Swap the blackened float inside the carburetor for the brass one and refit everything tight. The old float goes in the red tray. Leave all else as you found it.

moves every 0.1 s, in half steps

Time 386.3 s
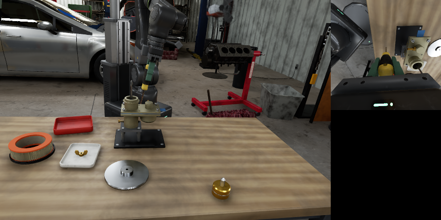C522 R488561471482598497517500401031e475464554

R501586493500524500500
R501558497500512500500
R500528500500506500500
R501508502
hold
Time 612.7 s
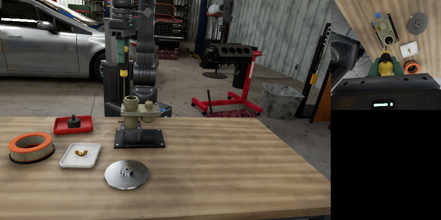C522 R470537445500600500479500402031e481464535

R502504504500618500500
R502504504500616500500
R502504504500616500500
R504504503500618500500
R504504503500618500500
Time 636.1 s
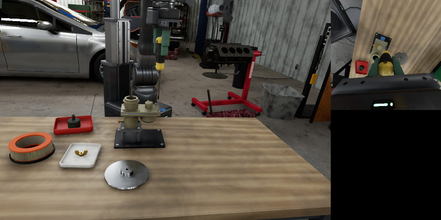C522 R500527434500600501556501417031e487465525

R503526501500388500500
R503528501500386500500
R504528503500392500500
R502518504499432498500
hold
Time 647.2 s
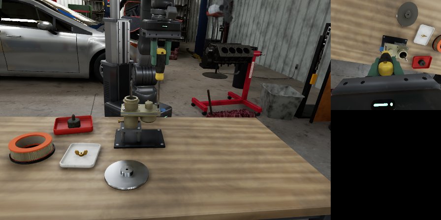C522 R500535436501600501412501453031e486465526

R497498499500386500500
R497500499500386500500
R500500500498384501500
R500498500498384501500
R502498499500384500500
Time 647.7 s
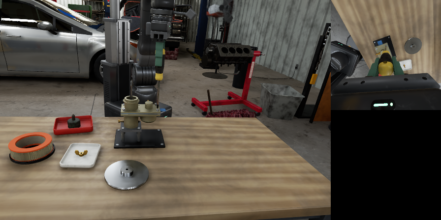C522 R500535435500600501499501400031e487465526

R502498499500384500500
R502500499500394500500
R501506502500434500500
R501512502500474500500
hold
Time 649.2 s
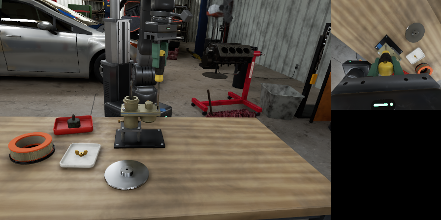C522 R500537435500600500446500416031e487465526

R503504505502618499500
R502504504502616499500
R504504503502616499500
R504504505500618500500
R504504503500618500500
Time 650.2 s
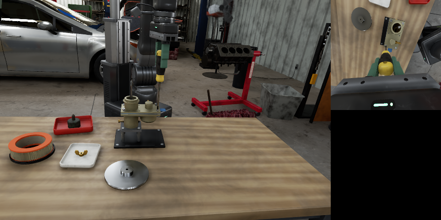C522 R501537436500600499459501591031e487465527

R502504499499616498500
R499504498500618500500
R499504498500618500500
R499504498500618500500
R500502500500610500500
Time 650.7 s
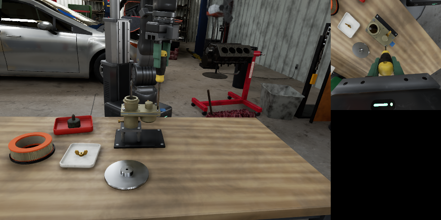C522 R501537435500600499560501580031e487465526

R500496500500570500500
R501490502500520500500
R501490502500458500500
R500494504500410500500
R500498504500390500500
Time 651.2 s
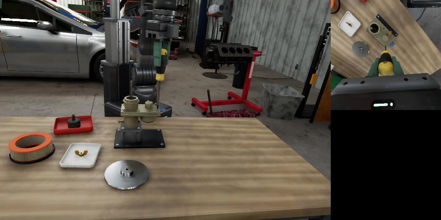C522 R501536435500600499557501582031e487465526

R501498506500386500500
R500498504500384500500
R500498504500384500500
R500498504500386500500
R498498505500386500500
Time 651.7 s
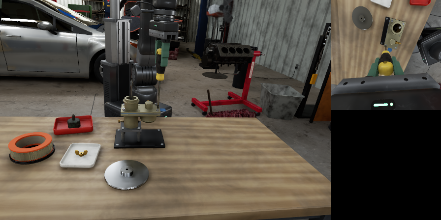C522 R501536436500600499456501590031e487465527

R497498504500384500500
R497498504500384500500
R497500504500386500500
R496500502500386500500
R498498501500384500500
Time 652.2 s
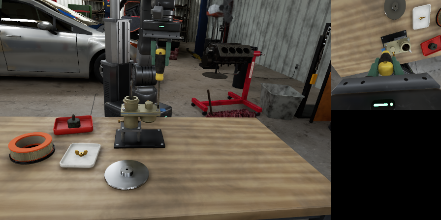C522 R500536436501600500400501505031e486465527

R498498501500384500500
R497498499500386500500
R497498499500386500500
R499498498498384501500
R500500500498384501500
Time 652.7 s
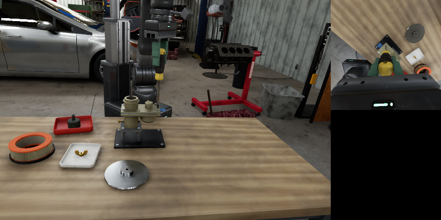C522 R500535435500600501458501409031e487465526

R500500500500384500500
R500500500500384500500
R502498499500386500500
R502500499500394500500
R500506500500432500500
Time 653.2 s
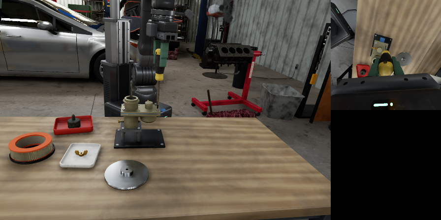C522 R500536435500600501554501416031e487465525

R501512502
R501508502500496500500
hold
hold
R500504504500548500500
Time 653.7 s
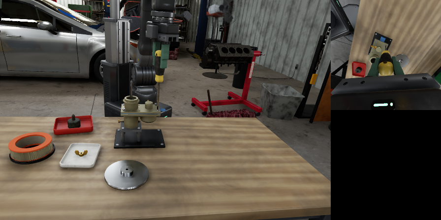C522 R500537434500600500555500416031e487465525

R498504505500596500500
R498504505502616499500
R500504504502618499500
R501504506502618499500
R503504505502616499500
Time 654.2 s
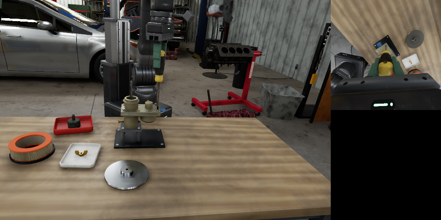C522 R500537435501600500455500411031e487465526

R503504505502616499500
R503504505502618499500
R503504505502618499500
R504504503502618499500
R504504503502618499500
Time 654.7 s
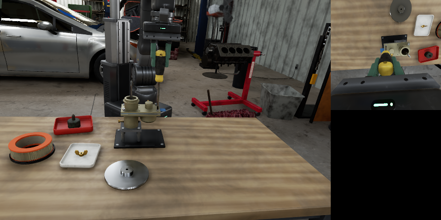C522 R500537436501600500400501497031e486465527

R504504503502618499500
R504504503500616500500
R504504503500616500500
R503504501500618500500
R502504499502618499500
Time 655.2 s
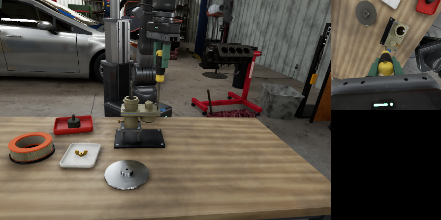C522 R501537436500600499440501580031e487465527

R502504499502618499500
R502504499500618500500
R502504499500618500500
R500504500500618500500
R500504500500618500500
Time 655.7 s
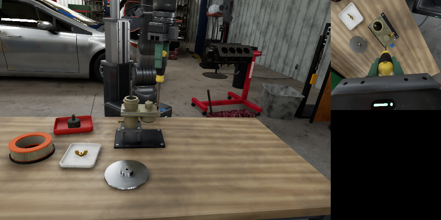C522 R501537435500600499551501586031e487465526

R500502500500610500500
R500496500500570500500
R500490500500518500500
R501488502500458500500
R500494504500410500500
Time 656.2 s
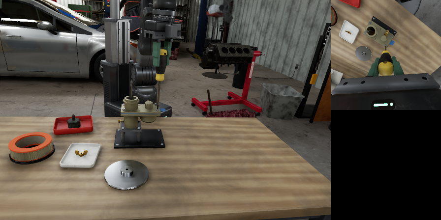C522 R501536435500600499566501575031e487465526

R501498506500390500500
R501498506500386500500
R500498504500384500500
R500498504500384500500
R500498504500386500500
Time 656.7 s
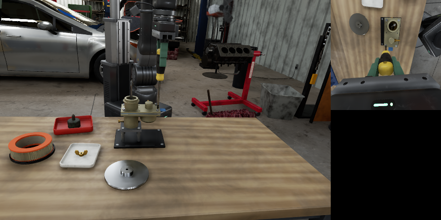C522 R501536435500600499466501594031e487465527

R498498505500386500500
R497500504500384500500
R497500504500384500500
R496498502500386500500
R496498502500386500500
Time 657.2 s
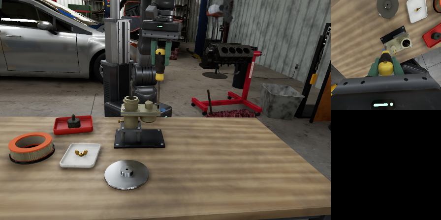C522 R500536436501600500401501515031e486465527

R498498501500384500500
R498498501500384500500
R497498499498386501500
R497500499498386501500
R500500500500384500500
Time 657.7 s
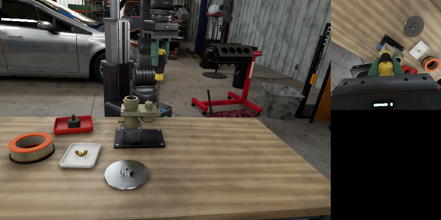C522 R500536435501600501439501421031e486465526

R500498500500384500500
R499498498500384500500
R500498500500384500500
R502500499500386500500
R502500499498394501500
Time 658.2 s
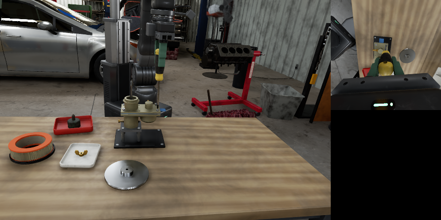C522 R500536435500600501540501408031e487465525

R500506500498432501500
R501512502500474500500
hold
hold
R500504504500548500500
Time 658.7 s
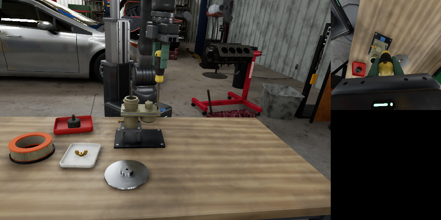C522 R500537434499600500555500417031e487465525

R498504505500596500500
R498504505502616499500
R500504504502618499500
R501504506502618499500
R503504505500618500500
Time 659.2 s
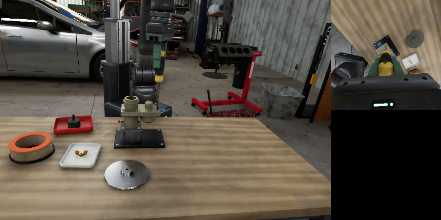C522 R500537435500600500455500411031e487465526

R503504505502618499500
R502504504502616499500
R502504504502616499500
R504504505500618500500
R504504503500618500500
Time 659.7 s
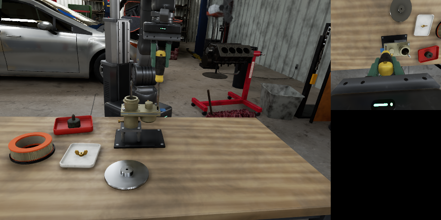C522 R500537436500600500400500497031e487465526

R504504503500618500500
R503504501500618500500
R503504501500618500500
R503504501500618500500
R502504499500616500500
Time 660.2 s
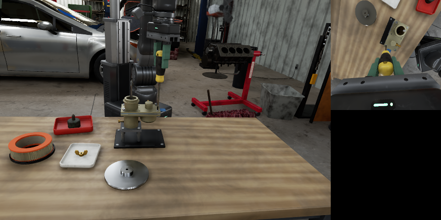C522 R501537436500600499449501586031e487465527

R502504499500616500500
R502504499500618500500
R500504500500618500500
R500504500500618500500
R499504498500618500500
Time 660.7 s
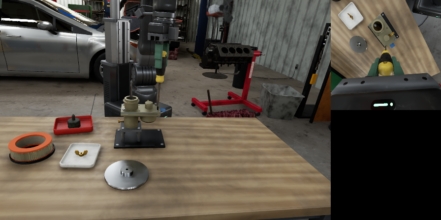C522 R501537435500600499542501591031e487465526

R499502498500610500500
R498496501500570500500
R499490503500520500500
R502488504501458502500
R502494504501410502500
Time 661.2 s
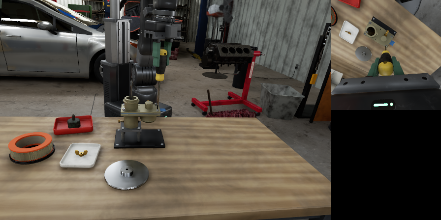C522 R501536435499600499566501575031e487465526

R502498504500390500500
R500498504500386500500
R500498504500384500500
R500498504502384499500
R498498505502386499500
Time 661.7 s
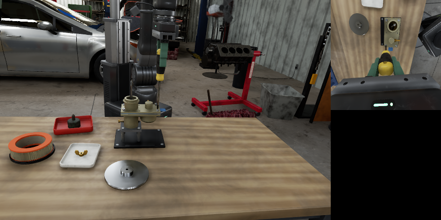C522 R501536435500600499476501597031e487465526

R498500505500386500500
R498500505500384500500
R497498504500384500500
R496498502500386500500
R496498502500386500500
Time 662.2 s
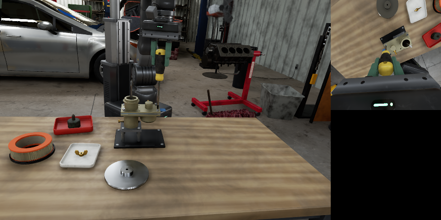C522 R500536436501600500401501515031e486465527

R498498501500384500500
R498498501500384500500
R498498501500386500500
R497500499500386500500
R499500498500384500500
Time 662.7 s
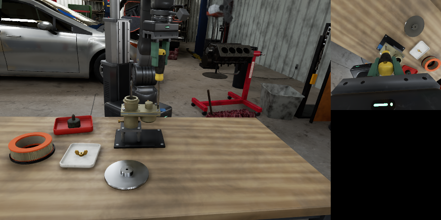C522 R500536435500600501439501421031e487465526

R499498498500384500500
R500498500500384500500
R500500500500384500500
R502500499500386500500
R502500499499394498500
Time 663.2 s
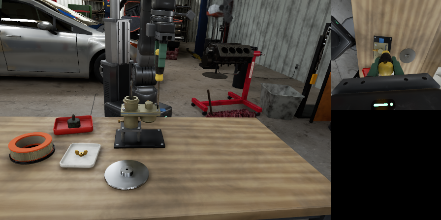C522 R500536435499600501540501408031e487465525

R501506502499432498500
R501510502
R501508502498496501500
hold
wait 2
R500500500
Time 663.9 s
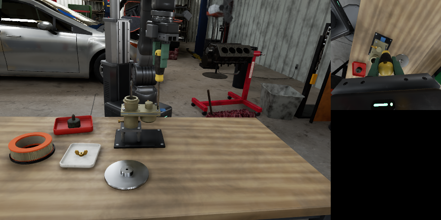C522 R500536435500600500558500419031e487465525

R500492500
R500490500
hold
hold
hold
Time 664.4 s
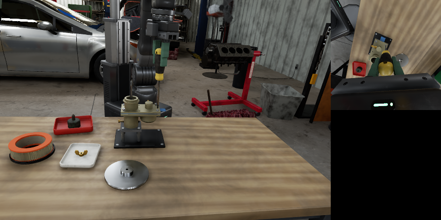C522 R500535434499600500558500418031e487465525

R501500502502478499500
R500504500502458499500
R500510500500468500500
R499512503500496500500
R500508504500544500500
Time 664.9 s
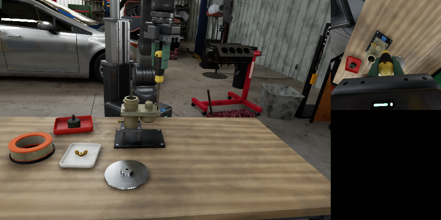C522 R500537434500600501572501430031e487465525

R498504505500588500500
R498504505500608500500
R499504507502612499500
R501504506502612499500
R501504506502612499500
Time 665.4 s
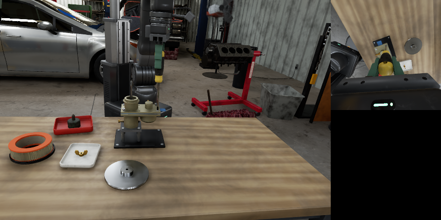C522 R499537435501600500478500402031e487465526

R503504507502612499500
R503504507502612499500
R504504505502610499500
R504504505502610499500
R506504504502612499500
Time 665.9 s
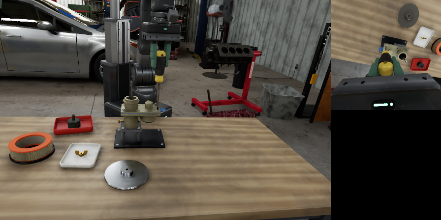C522 R500537436500600499405500468031e486465527

R506504504502612499500
R505504502502612499500
R505504502501612497500
R505504502501612497500
R504504500502612499500
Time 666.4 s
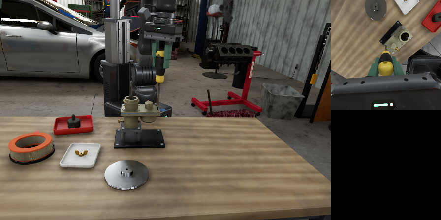C522 R501537436500600499423501564031e487465527

R504504500502612499500
R504504498500612500500
R504504498499612498500
R501504497499612498500
R501504497499612498500
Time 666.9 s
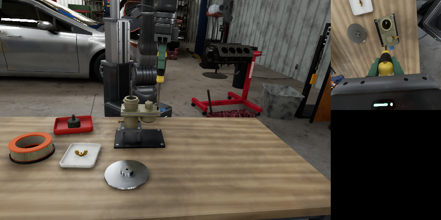C522 R502537435500600499515501599031e487465526

R501504497500612500500
R501504497500612500500
R499502498500604500500
R500494500500566500500
R501488502500518500500
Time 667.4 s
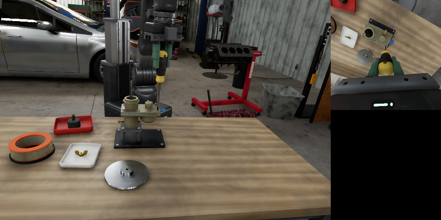C522 R501537434499600500581501559031e487465525

R502488504500456500500
R503494505500406500500
R503498505500384500500
R501498506500382500500
R501498506500380500500
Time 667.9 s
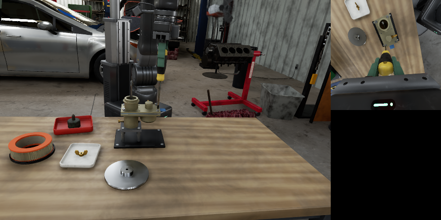C522 R502536435499600499505501600031e487465526

R499498507502380499500
R498498505502380499500
R498498505500380500500
R498498505500380500500
R495498504500380500500
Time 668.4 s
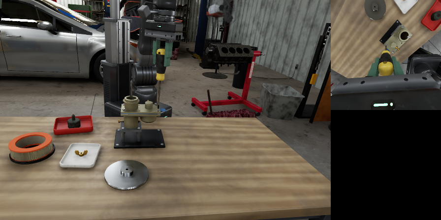C522 R501536436500600500412500548031e487465527

R495500503500380500500
R495500503500380500500
R496498502500380500500
R496498500500380500500
R497498499500380500500
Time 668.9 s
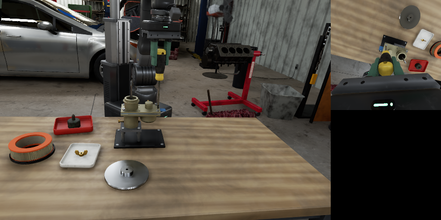C522 R500536436501600500418501443031e486465527

R497498499500380500500
R497498499500380500500
R498500496500380500500
R500500496500380500500
R501500497498380501500
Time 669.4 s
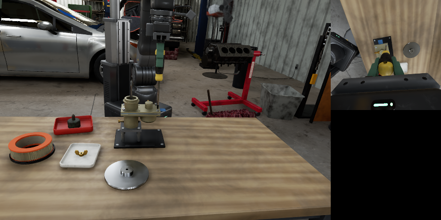C522 R500536435500600501516501401031e487465525

R502498499498380501500
R502498499500388500500
R502498499500430500500
R501500502500474500500
hold
